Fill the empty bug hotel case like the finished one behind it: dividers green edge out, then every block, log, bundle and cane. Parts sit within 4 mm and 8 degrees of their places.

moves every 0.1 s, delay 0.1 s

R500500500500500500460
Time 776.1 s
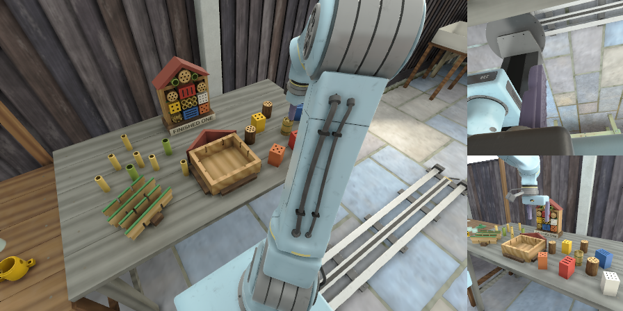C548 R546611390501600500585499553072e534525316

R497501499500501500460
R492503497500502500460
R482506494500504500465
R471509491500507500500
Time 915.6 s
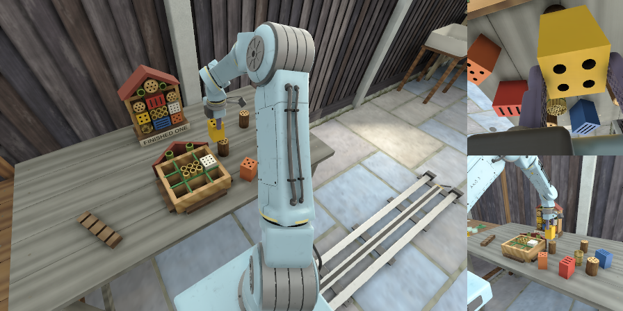C548 R481639405500600500450500587047e517543346

R463499451500499500500
R463499451500498500500
R464498453
R465499454500499500500
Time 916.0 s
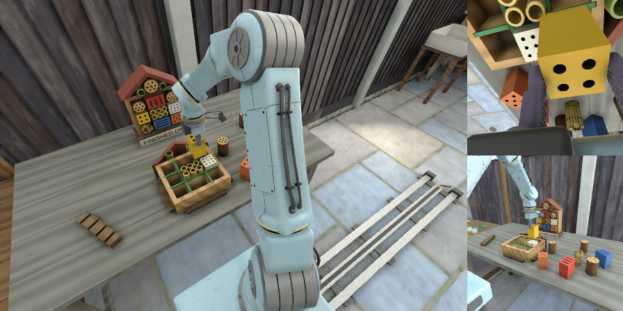C548 R464639383500600500448500585047e509536336

R469500459500499500500
R474501466
R482507477500499501500
R489513485
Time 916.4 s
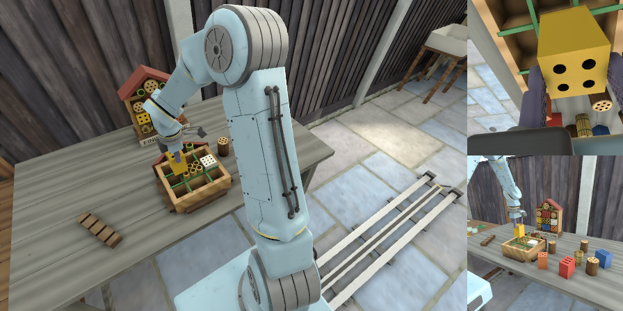C548 R453639368500600500447500585047e503534331

R495513493
R498510498
R500506500
hold
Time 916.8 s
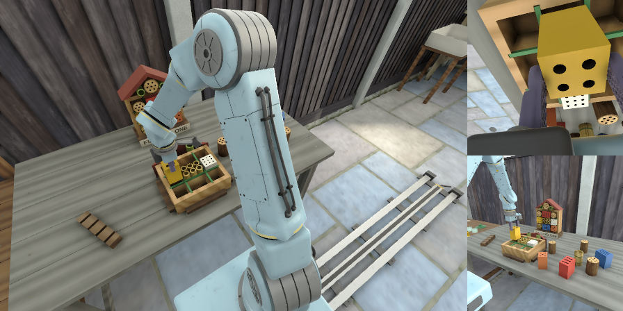C548 R450644363499600500446499584047e500536332

hold
hold
R499502501
R499505501
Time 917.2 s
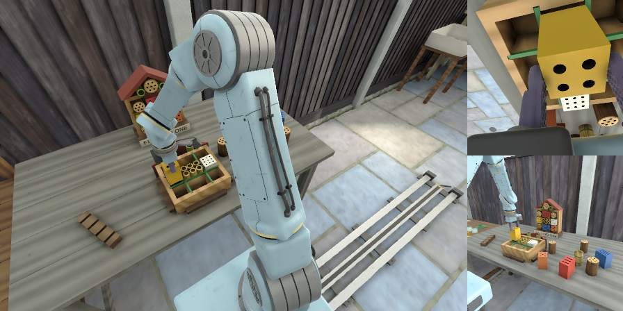C548 R450645363499600500446499584047e500536332

R500509501
R501512500
R500517500
R500522500
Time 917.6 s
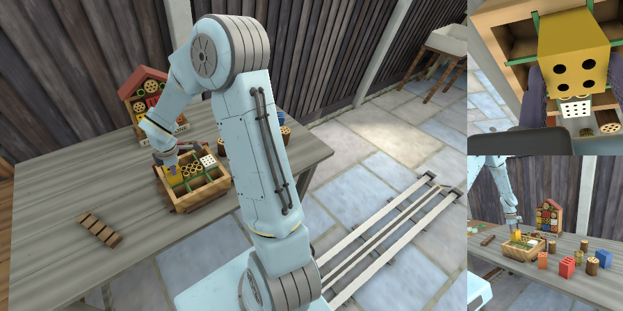C548 R449649364499600500446499584047e498538334

R500525500
R500523500
R500517500500499500500
R500511500500499499510
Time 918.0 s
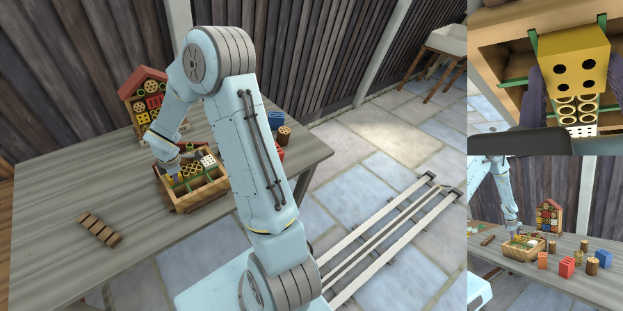C548 R449660364499600500446500584047e494543339

R501505500500500499505
R500502500
hold
hold
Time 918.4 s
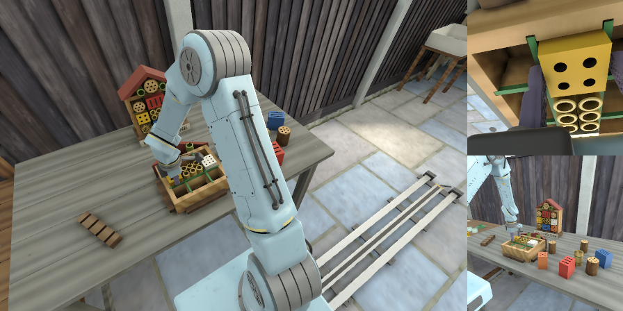C548 R450662364500600500446500584052e492545341

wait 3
R500495499
R501488499500500500512
R503482501
R505479506500502501500
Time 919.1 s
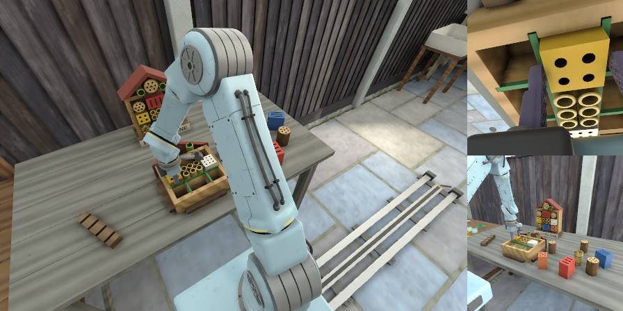C548 R450660363500600500446500584054e493543339

R511485515500504500500
R518493526500507500500
R526499538500510500500
R532500545500511500500
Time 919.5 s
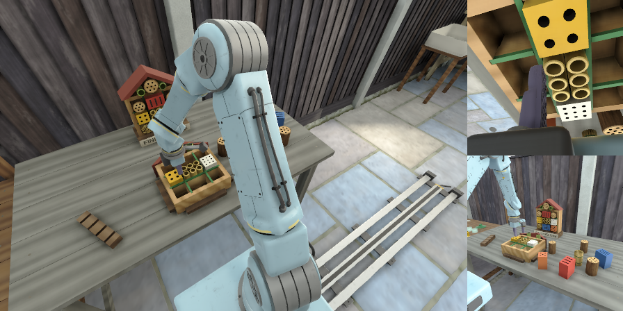C548 R454653370500600500451500587064e499541339

R534500548500512500500
R536500551500513500500
R535499551500513500500
R535500551500513500500
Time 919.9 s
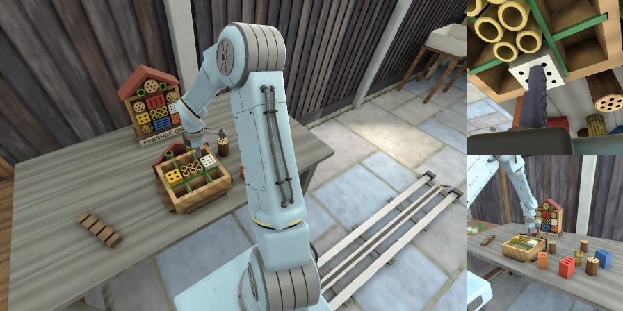C548 R469653391500600500468500595064e508545347

R535500551500513500500
R536500551500512500500
R537499551501513500500
R535500550501513500500
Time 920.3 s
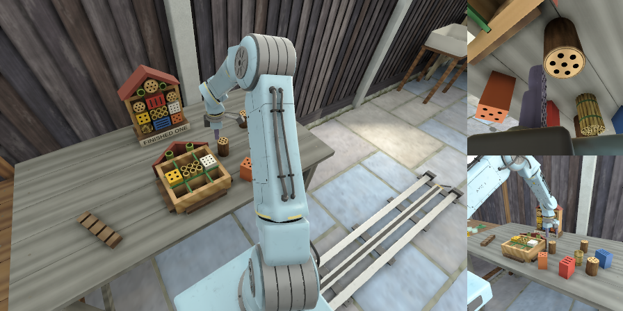C548 R485653414500600499487501599064e516553356

R534500550500513500500
R535500551500512500500
R534499548501512500500
R530500543501511500500
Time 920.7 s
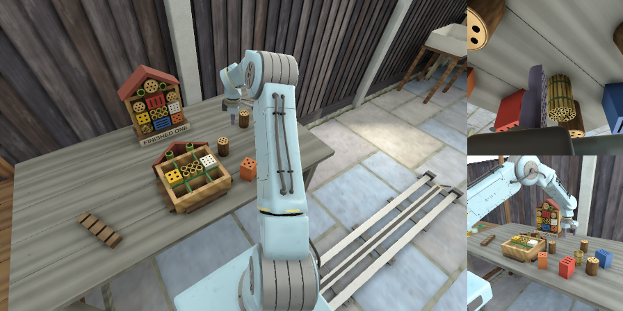C548 R500653436500600500507500600064e521565366

R524503536500508500500
R518506527500505500500
R512506517501503499500
R507506509
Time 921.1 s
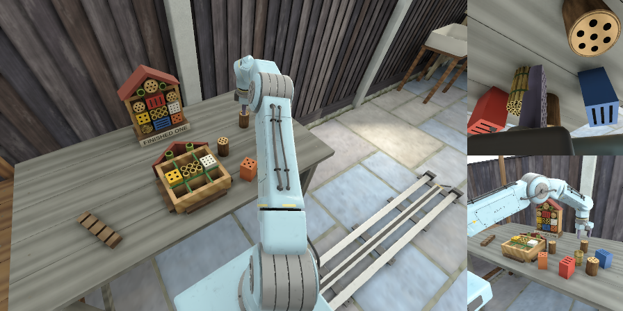C548 R512654453500600500520500598064e523584375

R502503504
hold
hold
R499500500
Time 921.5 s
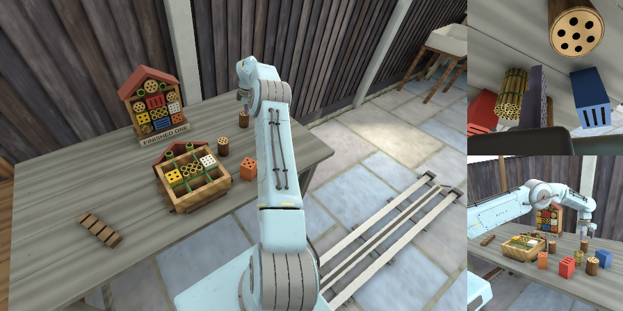C548 R513656455501600500521500598064e523585376

R499501501
R496504502
R494508503500500501500
R493514504
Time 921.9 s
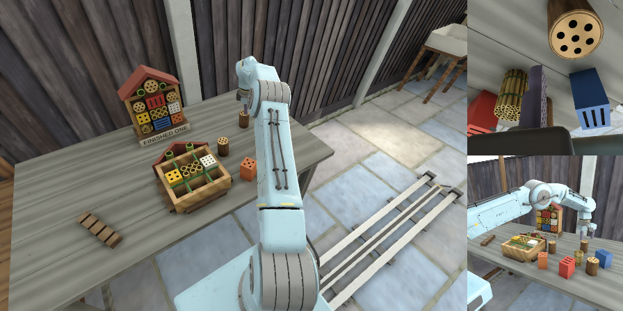C548 R513656455501600500521499598064e522586376

R494519504
R496516504
R500510503
R501504502
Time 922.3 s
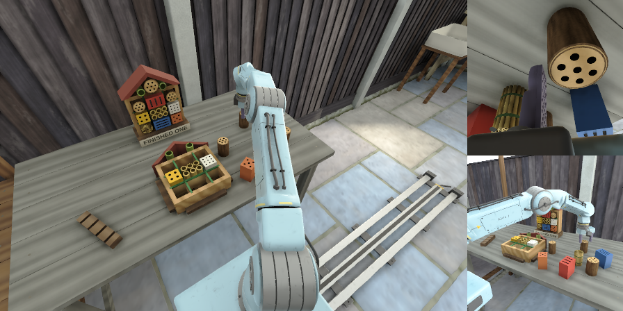C548 R510663457500600500521500598064e521592378

hold
hold
R500500500500500500472
hold
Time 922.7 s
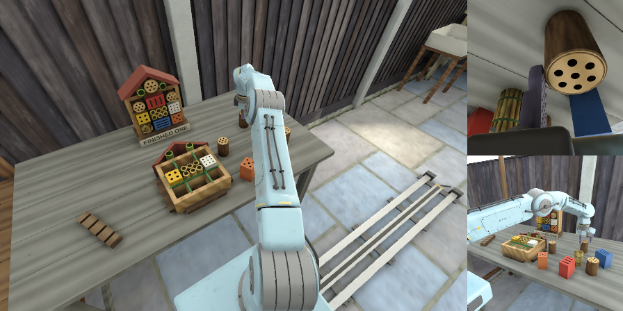C548 R510664457500600500521500598064e521594378

hold
hold
hold
hold
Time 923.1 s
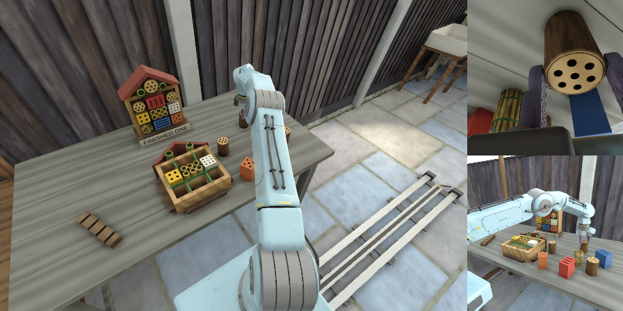C548 R510664457500600500521500598047e521594378

hold
hold
R500495500
R500488500
R500476499
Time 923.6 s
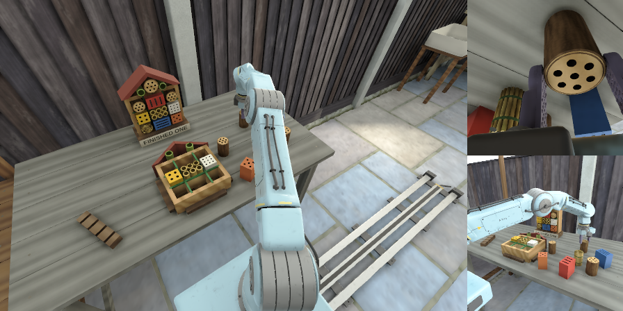C548 R510663457500600500521500598047e521594378

R500466499
R499459498
R497460496
R491468490500501500500
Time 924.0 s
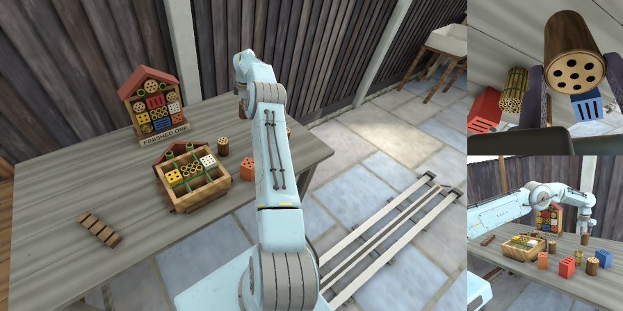C548 R510648456500600500521500598047e520587376

R484479482500503500500
R475489472500504500500
R468496465500505500500
R462499460500506500500e490462476
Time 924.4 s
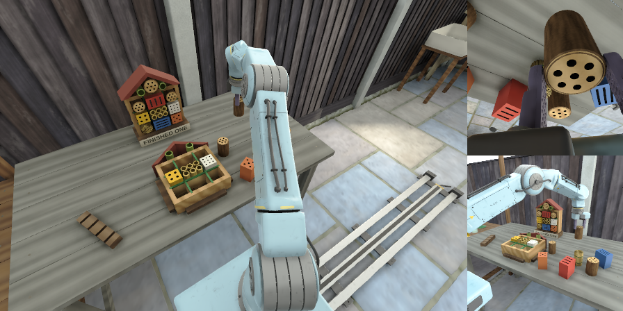C548 R501640447500600501525499597047e518573370

R460499457499506500500
R460498456499506500500
R459499456500506500500
R459499456500506500500
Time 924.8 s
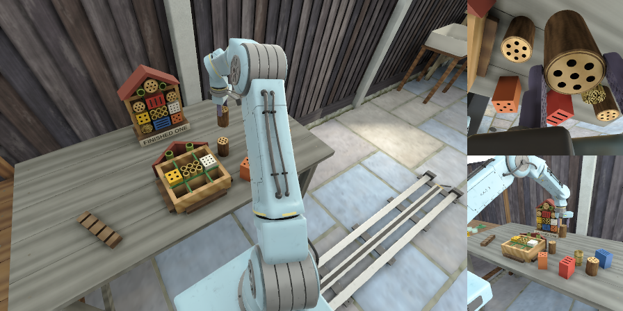C548 R484639428499600500534500594047e512557359

R459499456500506500500
R458499456500506500500
R459499456500506500500
R460499456500506500500
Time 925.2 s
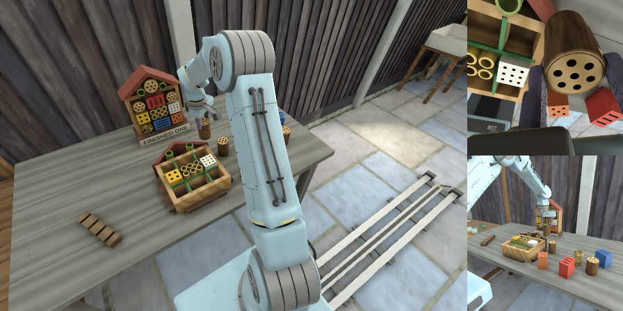C548 R463639406499600501544499590047e501546346

R459499456500506500500
R460499458499506500500
R461499459500506500500
R466500463500505500500
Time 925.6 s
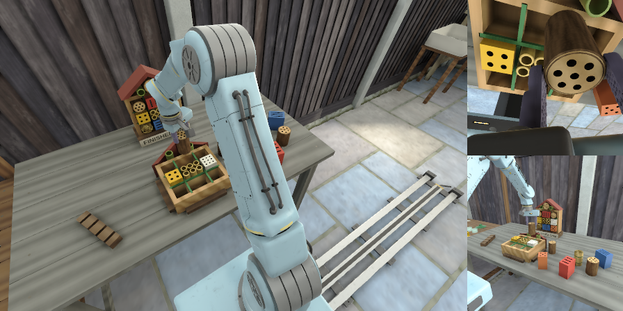C548 R448639389499600501551500586047e494542338

R471501469500504500500
R479507478500503500500
R487513486500502500500
R494514494
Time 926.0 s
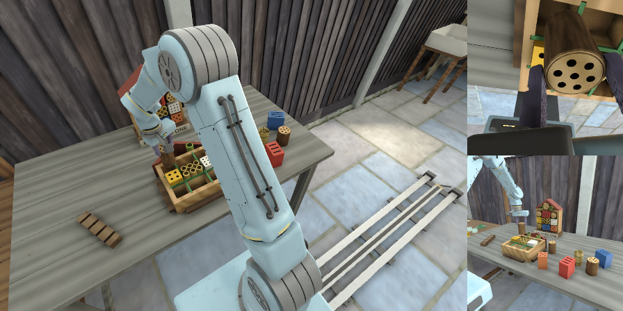C548 R436642376499600501556499583047e485541332

R498510498
R500505499
R500502500
hold
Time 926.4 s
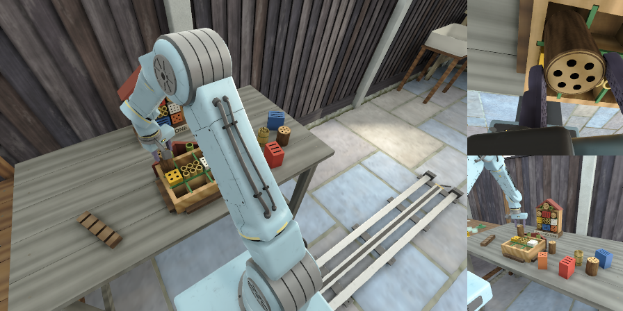C548 R435645375499600501557499582047e484542333

hold
R501503500
R501506500
R501509501
